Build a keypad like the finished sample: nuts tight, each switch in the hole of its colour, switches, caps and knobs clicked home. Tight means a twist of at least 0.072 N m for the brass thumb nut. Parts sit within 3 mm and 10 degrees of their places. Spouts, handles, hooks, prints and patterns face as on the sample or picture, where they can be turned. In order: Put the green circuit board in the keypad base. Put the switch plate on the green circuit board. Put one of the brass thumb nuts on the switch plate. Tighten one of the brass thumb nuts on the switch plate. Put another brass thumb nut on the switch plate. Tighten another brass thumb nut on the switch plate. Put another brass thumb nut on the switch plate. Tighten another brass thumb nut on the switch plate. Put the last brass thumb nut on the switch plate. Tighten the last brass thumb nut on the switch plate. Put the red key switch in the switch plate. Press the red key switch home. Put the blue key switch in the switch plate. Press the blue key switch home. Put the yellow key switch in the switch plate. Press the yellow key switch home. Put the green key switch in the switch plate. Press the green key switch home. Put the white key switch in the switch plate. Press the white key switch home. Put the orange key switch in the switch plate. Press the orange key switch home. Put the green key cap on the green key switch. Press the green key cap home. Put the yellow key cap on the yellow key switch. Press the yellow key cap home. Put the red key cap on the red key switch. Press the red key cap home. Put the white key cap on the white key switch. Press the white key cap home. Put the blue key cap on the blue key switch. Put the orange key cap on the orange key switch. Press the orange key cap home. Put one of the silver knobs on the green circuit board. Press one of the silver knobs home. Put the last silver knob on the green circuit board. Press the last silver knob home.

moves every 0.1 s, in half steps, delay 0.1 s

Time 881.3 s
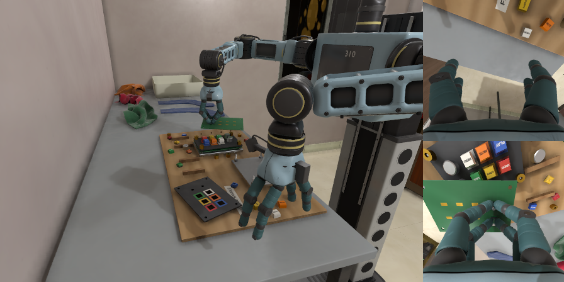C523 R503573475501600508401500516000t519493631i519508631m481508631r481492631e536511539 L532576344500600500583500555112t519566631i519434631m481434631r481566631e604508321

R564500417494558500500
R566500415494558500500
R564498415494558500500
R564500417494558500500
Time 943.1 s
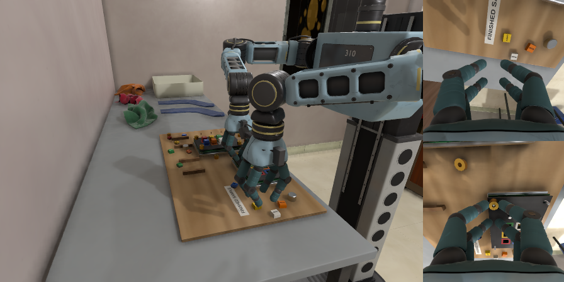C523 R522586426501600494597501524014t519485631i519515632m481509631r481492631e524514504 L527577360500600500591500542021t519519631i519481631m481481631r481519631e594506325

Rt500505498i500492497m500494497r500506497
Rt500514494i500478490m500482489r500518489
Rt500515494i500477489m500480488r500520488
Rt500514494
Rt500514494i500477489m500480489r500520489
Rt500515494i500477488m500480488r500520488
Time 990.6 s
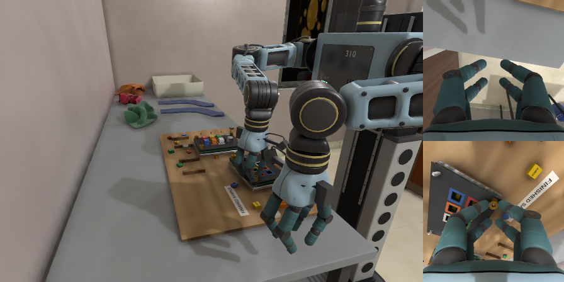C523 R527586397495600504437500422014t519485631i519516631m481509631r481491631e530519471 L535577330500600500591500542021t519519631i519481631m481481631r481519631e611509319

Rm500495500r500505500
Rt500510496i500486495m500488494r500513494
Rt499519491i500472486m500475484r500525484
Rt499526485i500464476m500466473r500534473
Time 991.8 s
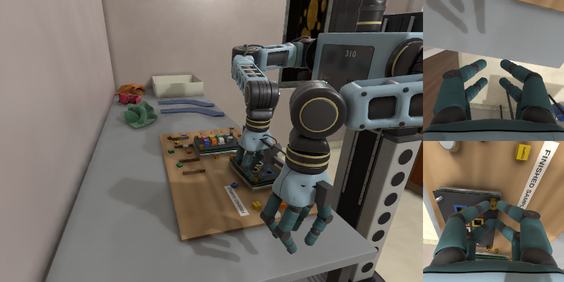C523 R529586399498600506403500474008t518488630i519512630m481505630r481495630e530519471 L535577330500600500591500542021t519519631i519481631m481481631r481519631e611509319

R522498502500644500500
R522498498500644500500
R522498494500646500500
R519498489500646500500
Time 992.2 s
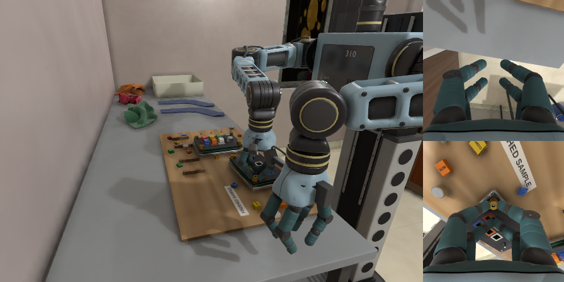C523 R533586398503600505415500553008t518488630i519512630m481505630r481495630e530520471 L535577330500600500591500542021t519519631i519481631m481481631r481519631e611509319

R515498487500646500500
R513498483500644502500
R509498481500644502500
R505496482500644500500
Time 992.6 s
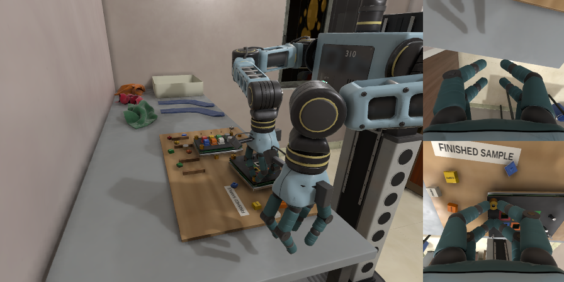C523 R535586395506600501482500598008t518488630i519512630m481505630r481495630e530521470 L535577330500600500591500542021t519519631i519481631m481481631r481519631e611509319

R499496482498644500500
R495498482500644500500
R491498485500636500500
R491498489500622500500
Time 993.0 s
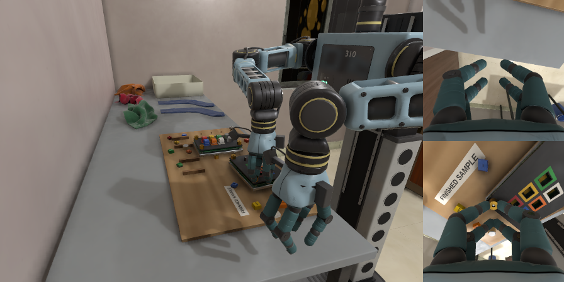C523 R534586391505600497560500580008t518488630i519512630m481505630r481495630e531521469 L535577330500600500591500542021t519519631i519481631m481481631r481519631e611509319

R491496493500600502500
R492496497500578502500
R494496498500562502500t501524487i499465477
R494496500500554500500i499465476
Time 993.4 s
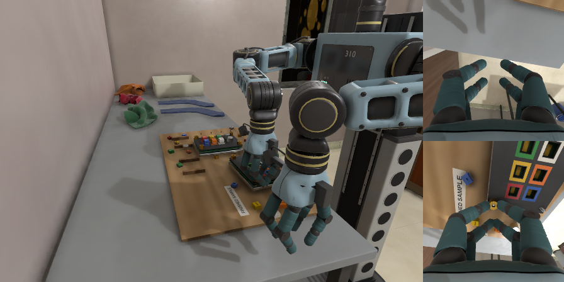C523 R532586390502600495591500541008t518488630i519512630m481505630r481495630e531521469 L535577330500600500591500542021t519519631i519481631m481481631r481519631e611509319

R494498500500552500500i499465476
R494498500500550500500i499465476
R496496502500542500500i499465476
R498496502i499465476
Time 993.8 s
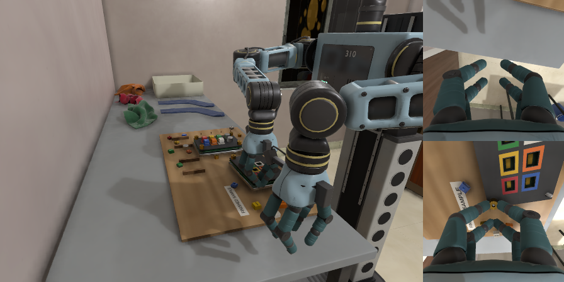C523 R531586390501600494599500514008t519488630i519512630m481505630r481495630e531521469 L535577330500600500591500542021t519519631i519481631m481481631r481519631e611509319

Ri498465476
Ri498465476
Ri498465476
Ri498465476
Ri498465476
Ri498465476
R502496504i498465476
R502494504i498465476
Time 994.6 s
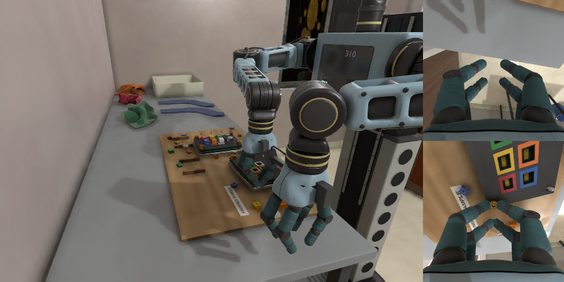C523 R531586389501600494600499510008t519488630i519512630m481505630r481495630e531521469 L535577330500600500591500542021t519519631i519481631m481481631r481519631e611509319

Ri498465476
Ri498465476
Ri498465476
Ri498465476
Ri498465476
R500496504500504502500i498465476
R498496504500518502500t500523488i498465476
R496496504500532502500i498465476
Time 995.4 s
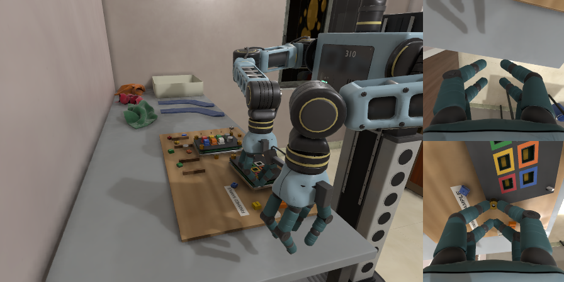C523 R531586390500600494600500507008t519488630i519512630m481505630r481495630e531521469 L535577330500600500591500542021t519519631i519481631m481481631r481519631e611509319

R498498504500530500500i498465476
Ri498465476
Ri498465476
Ri498465476
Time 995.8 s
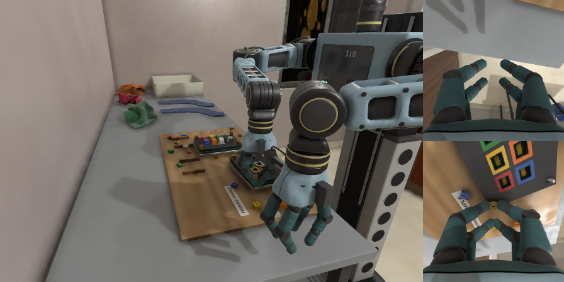C523 R530586390500600494600500494008t518488630i519512630m481505630r481495630e531521469 L535577330500600500591500542021t519519631i519481631m481481631r481519631e611509319

Ri498465476
Ri498465476
R500496504500508500500i498465476
R498496504500522500500i498465476
R498496504500528500500i498465476
R498496504i498465476
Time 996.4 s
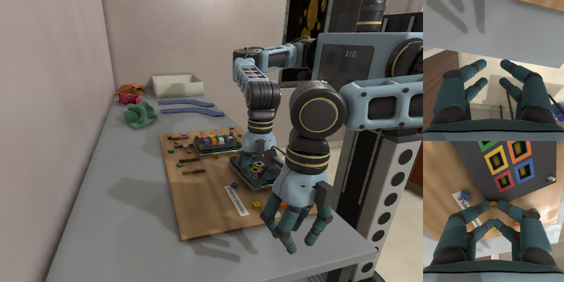C523 R530586390500600494599500488008t518488630i519512630m481505630r481495630e531521469 L535577330500600500591500542021t519519631i519481631m481481631r481519631e611509319

Ri498465476
Ri498465476
Ri498465476
Ri497465476
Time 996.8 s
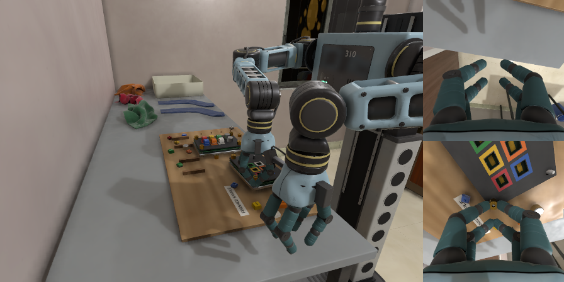C523 R530586390499600494598500481008t518488630i519512630m481505630r481495630e531521469 L535577330500600500591500542021t519519631i519481631m481481631r481519631e611509319

R502496504500504500500i497465476
R500496504500516500500i497465476
R498496504500528500500i497465476
R498496504500526500500i497465476
Ri497465476
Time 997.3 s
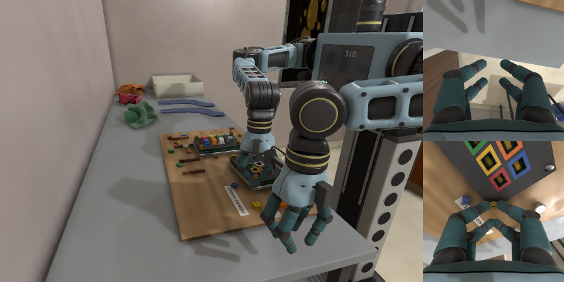C523 R529586390499600494596500471008t518488630i519512630m481505630r481495630e531521470 L535577330500600500591500542021t519519631i519481631m481481631r481519631e611509319

Ri497465476
Ri497465476
Ri497465476
Ri497465476
Rt501512494i498480490m500482489r500518489
Rt500501500i500501500m500499500r500499500
Rt500498500i500502500m500502500r500498500
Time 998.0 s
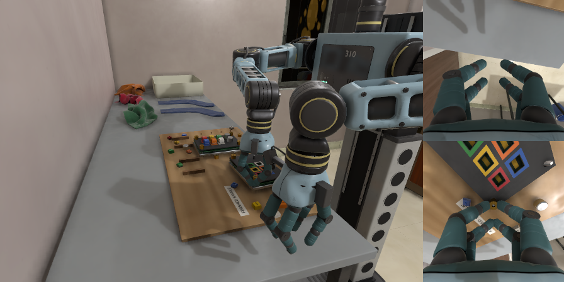C523 R529586390498600494595500469009t518487630i519513630m481505630r481495630e531521470 L535577330500600500591500542021t519519631i519481631m481481631r481519631e611509319

Rt500496500i500504500m500504500r500497500
Rt500494500i500506500m500511500r500490500
Rt500493500i500506500m500511500r500490500
Rt500497500i500502500r500491500
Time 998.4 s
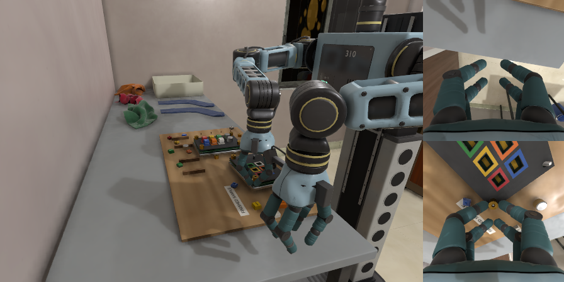C523 R529586390498600494595500468020t518482630i519518631m481512631r481488631e531521469 L535577330500600500591500542021t519519631i519481631m481481631r481519631e611509319

Rt500500501
hold
hold
hold
hold
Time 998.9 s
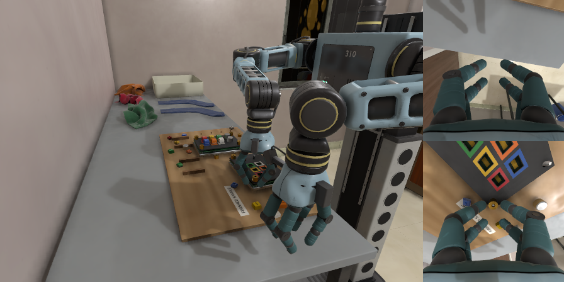C523 R529586390499600494595500468022t518481631i519519631m481519631r481481631e531521469 L535577330500600500591500542021t519519631i519481631m481481631r481519631e611509319

L502498502
Rm500501500
R500500502
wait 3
R501482508500494502500
R499464518500488502500 L500498506
R495452544500478500500 L496494522
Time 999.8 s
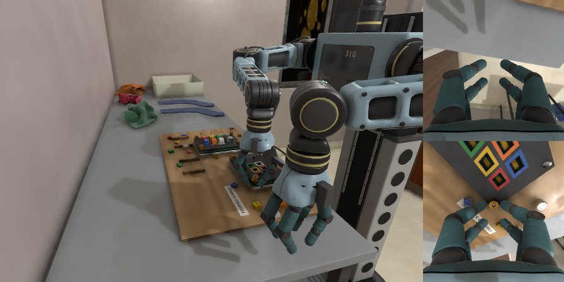C523 R529584391498600494596500471022t518481631i519519631m481519631r481481631e530520470 L535577330500600500591500542021t519519631i519481631m481481631r481519631e611509319

R489450575502466500500 L489490545
R482458610502456500500 L480488578
R478466632502448500500 L472488608498500498500
R477478646504444500500 L464490635
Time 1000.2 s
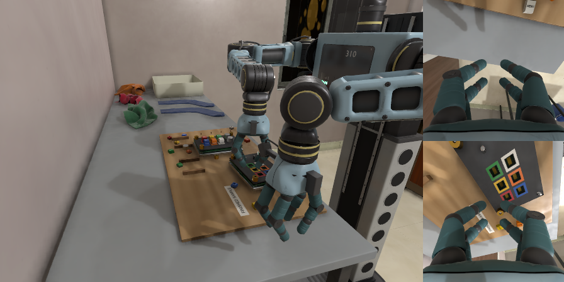C523 R526577405499600494600501492022t518481631i519519631m481519631r481481631e525516485 L533575340500600499591500542021t519519631i519481631m481481631r481519631e605508320

R475486650504442500500e488484635 L459492653498500498500e406480537
R477494652506440500500 L458496664498500500500e395480550
R477496652506440500500 L458498666498500500500e390482562
R477498652504440500500 L458498668e389488574
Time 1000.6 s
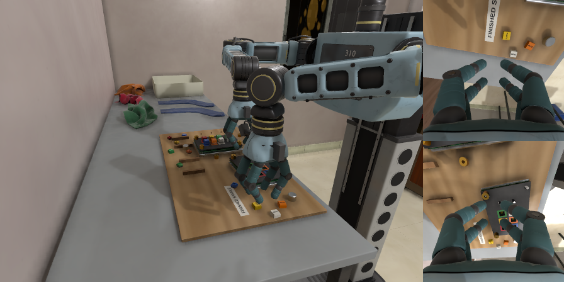C523 R522575430500600496597501526022t518481631i519519631m481519631r481481631e524513509 L526574366501600497591500542021t519519631i519481631m481481631r481519631e589505328

R477500652504442500500 L456498668500500500500e388492588
R477500652504442500500 L456498668500500500500
R477500652504442500500 L456498670500500500500
R477500652504442500500 L456502668498500500500
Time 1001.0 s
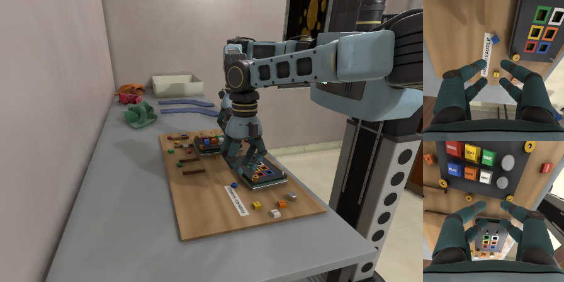C523 R518575455501600497583501556022t518481631i519519631m481519631r481481631e531513531 L518574393502600496591500542021t519519631i519481631m481481631r481519631e571504343

R477500652504442502500 L456506668
R479500650504442502500 L456516664
R479500646504444502500 L457526658500500500500
R482500632504448502500 L464542637
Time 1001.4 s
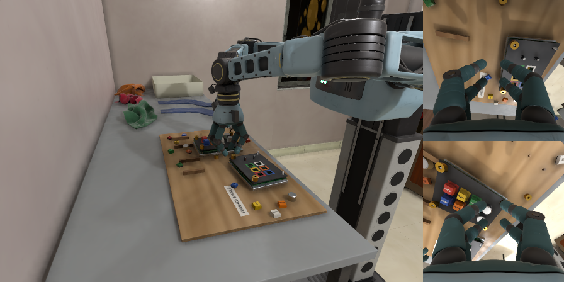C523 R514575479500600498561501580022t518481631i519519631m481519631r481481631e545514550 L511577421503600495591500542021t519519631i519481631m481481631r481519631e559507366

R482502616504454502500 L472554610
R488504589502464502500 L481558574500500502500
R493504565502474500500 L489556541
R497506536 L495542516
